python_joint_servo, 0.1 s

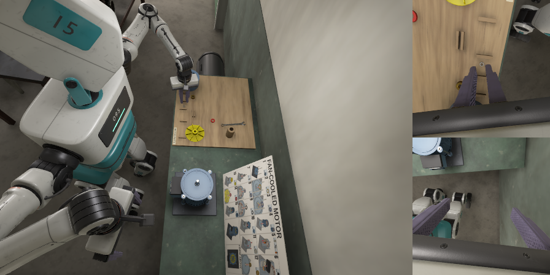R joints -3 123 36 115 -47 100 -139, 308 -315 357, 0 0 -100, 0 -100 0, 128. L joints 78 93 -89 136 82 -81 -18, 284 360 69, 0 -1 -100, -88 -48 0, 19. Torso joints 370. Base. Camera 475 -338 1019, -2 47 -88, 97 22 9
right.servo_j([-0.058, 2.145, 0.621, 2.007, -0.812, 1.741, -2.432])
right.gripper.move(0.128)
left.servo_j([1.354, 1.618, -1.552, 2.369, 1.437, -1.418, -0.308])
left.gripper.move(0.019)
torso.move(0.370)
base.move(0.000, 0.000, 0.000)

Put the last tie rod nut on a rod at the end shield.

left.servo_j([1.347, 1.628, -1.555, 2.368, 1.434, -1.421, -0.293])
